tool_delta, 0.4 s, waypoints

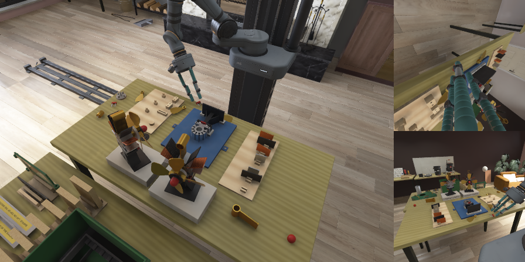R 9 709 899, 38 76 -52, 92 -32 20, 37. Base. Camera 745, 1 73 69, 100 -1 0

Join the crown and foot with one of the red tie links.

R501500519501500501500 B500500500
